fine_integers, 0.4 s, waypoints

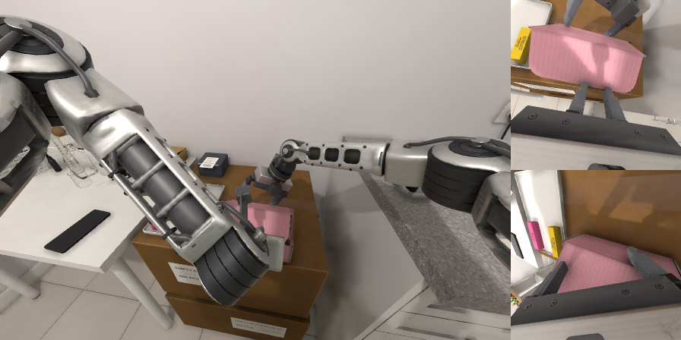R 530 41 816, -1 49 -87, 24 -85 -47, 110. L 357 24 862, 63 -8 -77, -12 -99 0, 30. Base. Camera 128 8 1206, 83 7 -55, 9 -100 0
53042,4075,81611,-26169,-3187,-649,11000,35675,2405,86245,29110,-1738,10518,2972,0,0,0

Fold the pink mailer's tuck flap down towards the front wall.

52860,4168,81011,-26136,-3064,-502,11000,38393,2065,82993,29076,-1759,10617,2972,-3,-2,-1
